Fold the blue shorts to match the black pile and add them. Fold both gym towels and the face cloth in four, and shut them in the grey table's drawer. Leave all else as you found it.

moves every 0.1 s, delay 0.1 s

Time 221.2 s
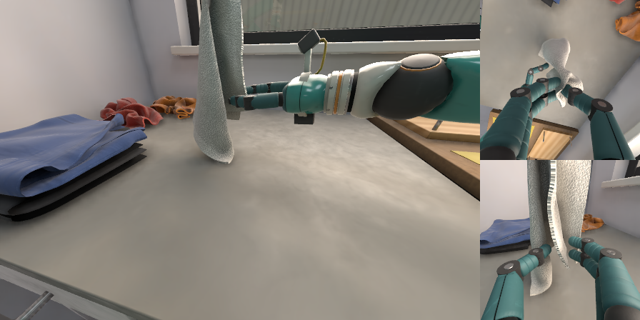C531 R500511333414513549550501587024t500479646i512520647m488520647e608492258 L495468338503600508486492599000t500509645i512493646m488493645e424430312 E514532

Rt500505500i500495500m500494500
Rt500505500i500495500m500494500
Rt500505500i500495500m500494500
Rt500505500i500495500m500494500
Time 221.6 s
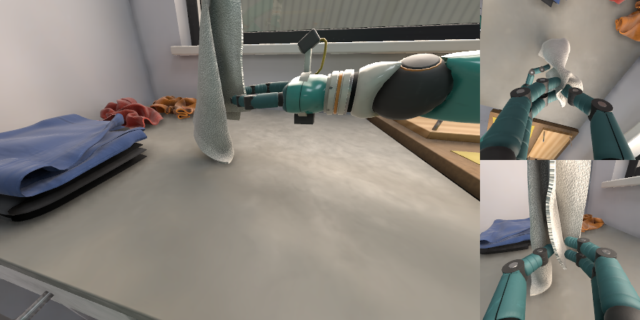C531 R500511333414513549550501587012t500485646i512514647m488514647e608492258 L495468338503600508486492599000t500509645i512493646m488493645e424430312 E514532

Rt500505500i500495500m500494500
Rt500505500i500495500m500494500
Rt500505500i500495500m500494500
Rt500505500i500495500m500494500
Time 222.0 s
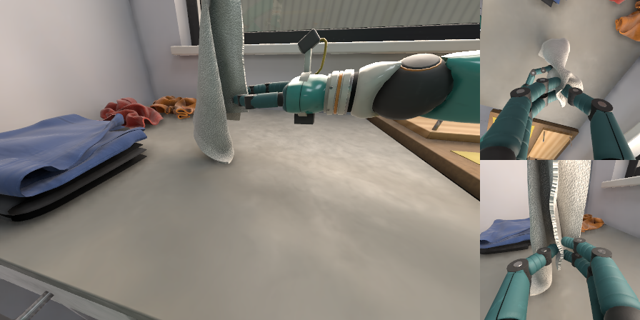C531 R500511333414513549550501587001t500490646i512509647m488507647e608492258 L495468338503600508486492599000t500509645i512493646m488493645e424430312 E514532

Rt500506500i500494500m500493499
Rt500505499i500494499
Ri500497499m500494498
Rt500517492i500487494m500485493
Rt500528483i500479488m500476487
Rt500535476i500473484m500470482
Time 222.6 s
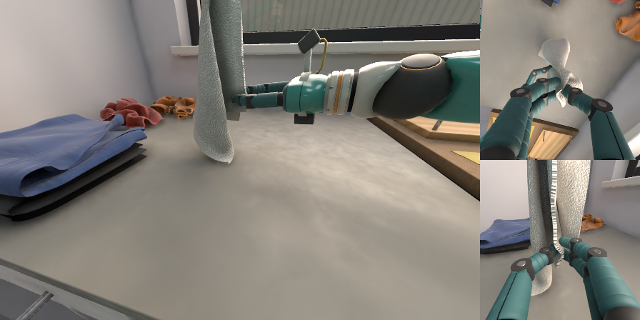C531 R500511333414513549550501587000t500492647i512506648m488505649e608492258 L495468338503600508486492599000t500509645i512493646m488493645e424430312 E514532

hold
hold
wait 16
R504499500499499498500 L501500500501498499500
R509498500498498497500 L501500500502497498500
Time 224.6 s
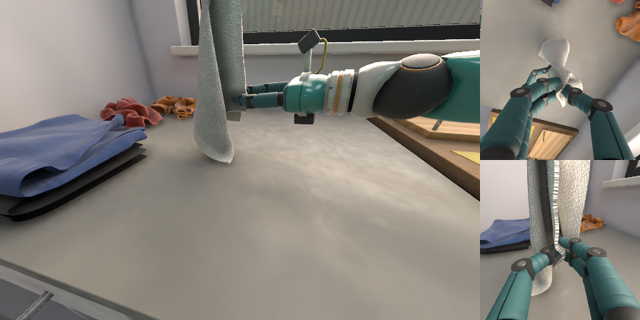C531 R500511333414514549550501587000t500494646i512504647m488504648e608492258 L495468338503600509486492599000t500509645i512493646m488493645e424430312 E514532

R514495501496496495500 L502499500503495497500
R517494501495495494500 L502500501505492496500
R521492501494494492500 L503500501506490495500
R523491500494493491500e510466501 L503500501506489494500
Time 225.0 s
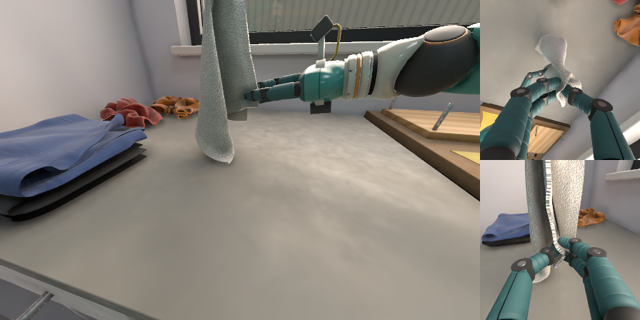C531 R507509334413523543544502590000t500494646i512504647m488504648e612485258 L496468338507599515476487596000t500509645i512494646m488493645e422430311 E514532

R525487501494494490500e509464501 L503499501506489493500
R525487500495494490500e508468500 L503500501507489493500
R524488499495495490500t500532478e507471499 L504502501507488493500
R524485500496496490500 L504499501507488492500
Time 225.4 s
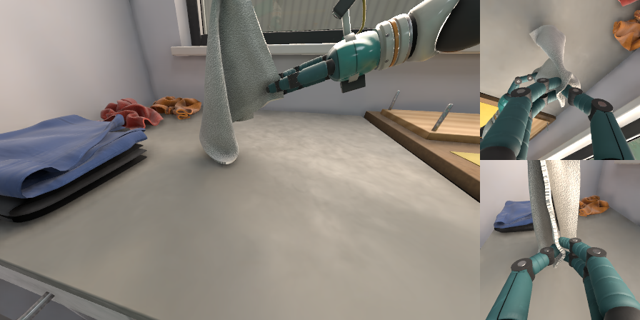C531 R517505333414539532536504593000t500494646i512504647m488504648e616471258 L497469339513596526459482589000t500509645i512494646m488492646e418430310 E514532

R523483500498498489500 L503499501506489491500
R521483499499499488500 L503501501506489491500
R520482499500499488500 L503500501506489491500
R519481499501499488500 L503500501505489491500
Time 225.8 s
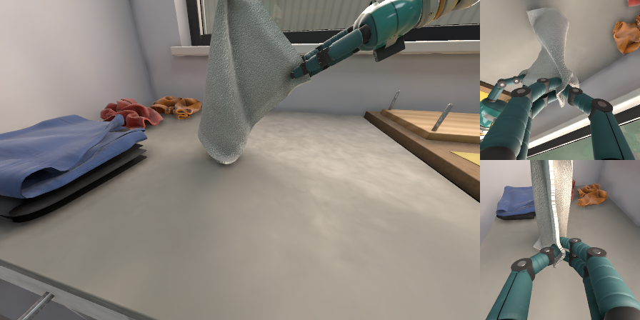C531 R527498333421554529534500594000t500494646i512504647m488504648e618458257 L499468340520591537442480579000t500509645i512494646m488492646e415431309 E514532

R518479499501500487500 L503501501505490491500
R517478500501501486500 L502501502506490491500
R514477500501500486500 L502500502506490490500
R513476500500500486500 L502501502505490490500
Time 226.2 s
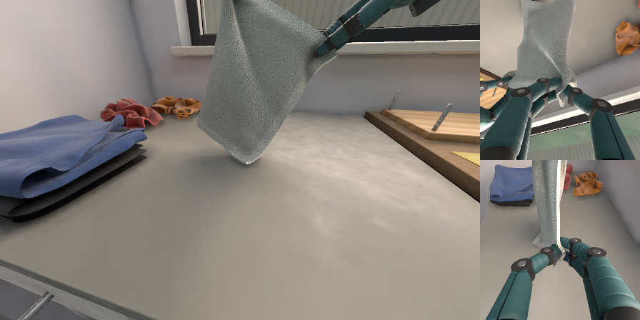C531 R535490333433568530533492594000t500494646i512504647m488504648e619446255 L500468341525584548428483567000t500509645i512494646m488492646e412432308 E514532

R511475501500500486500e492470500 L502501502505491491500
R510474501500500486500 L502501502505492492500
R508473500500500486500 L502500502504492491500
R507474500500501487500 L502500502504493491500
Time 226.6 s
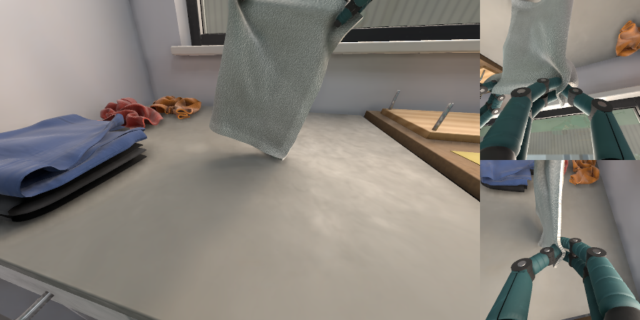C531 R540479333448580530531485594000t500494646i512504647m488504648e616434255 L502468342529577557418489557000t500509645i512494646m488492646e410434308 E514532

R506477501500501489500 L501501502504494493500
R504480501500500491500 L500501502503495495500
R503485500500500492500 L500500501502496496500
R502489500500500495500 L500500501501497497500
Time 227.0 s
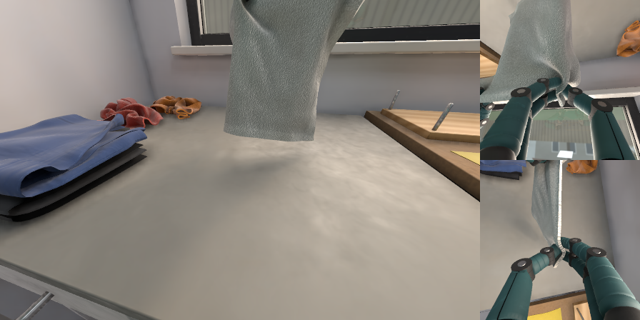C531 R542469333461587530529480594000t500494646i512504647m488504648e611426256 L503468342532571563413496549000t500509645i512494646m488492646e409435308 E514532

R501494500500500497500 L499501501
hold
hold
hold
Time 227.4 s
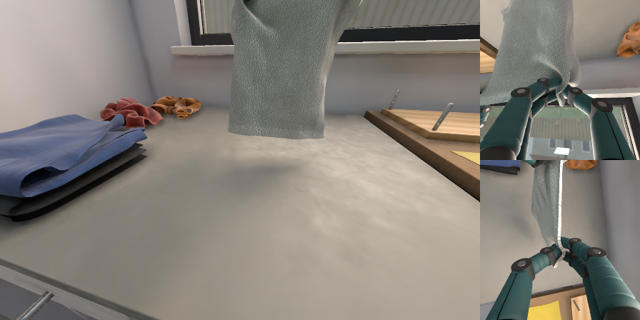C531 R543467333465589530528479594000t500494646i512504647m488504648e609423257 L503468342533569564412497548000t500509645i512494646m488492646e409436308 E514532

hold
hold
hold
hold
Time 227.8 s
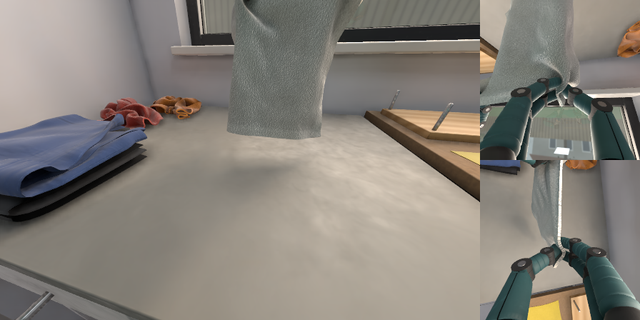C531 R543467333465589530528479594000t500494646i512504647m488504648e609423257 L503468342533569564412497548000t500509645i512494646m488492646e409436308 E514532

hold
hold
hold
hold
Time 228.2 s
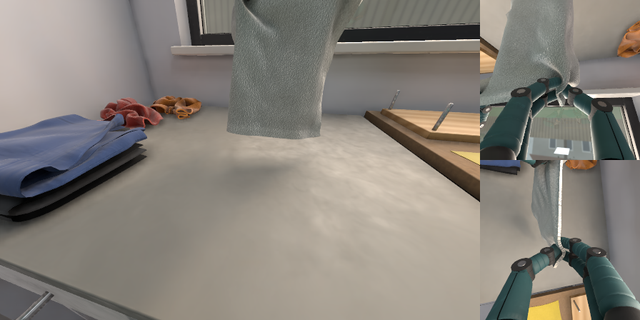C531 R543467333465589530528479594000t500494646i512504647m488504648e609423257 L503468342533569564412497548000t500509645i512494646m488492646e409436308 E514532

hold
hold
hold
hold
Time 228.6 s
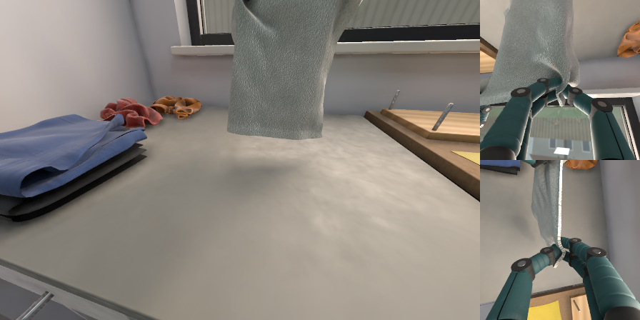C531 R543467333465589530528479594000t500494646i512504647m488504648e609423257 L503468342533569564412497548000t500509645i512494646m488492646e409436308 E514532

hold
hold
hold
R502500503 L498501504
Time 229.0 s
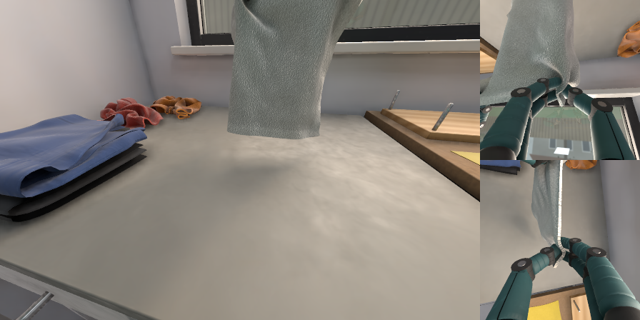C531 R543467333465589530528479594000t500494646i512504647m488504648e609423257 L503468342533569564412497548000t500509645i512494646m488492646e409436308 E514532

R502500508 L499501509
R502501513500500500500 L499501514501499501500e500499500
R502502517500501499500 L500502518
R503502520501501499500 L500503521502500500500
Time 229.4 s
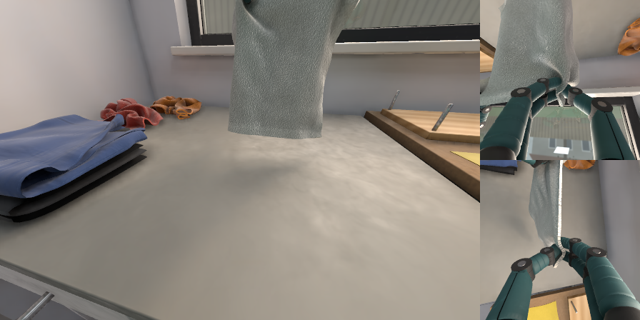C531 R543467337466589530528479594000t500494646i512504647m488504648e607424259 L503468346533569565412497548000t500509645i512494646m488492646e409436309 E514532

R504505523501501499500 L501506524502500500500
R504505524501501498500 L501506526502499500500
R505506524502500498500e488502511 L502507525502499500500
R505509523503500498500 L502510523503499500500
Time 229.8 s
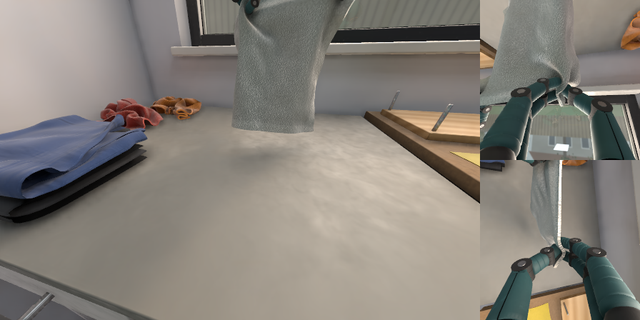C531 R544469347468589532529477593000t500494646i512504647m488504648e602426264 L505470356533567567412497547000t500509645i512494646m488492646e410439310 E514532

R506513520503501498500 L502514521504499500500
R505518515504501498500 L501519517e503509503
R504522510505501499500 L501522511502500501500e503510503
R503523500505501499500 L500522501502500501500e500510502
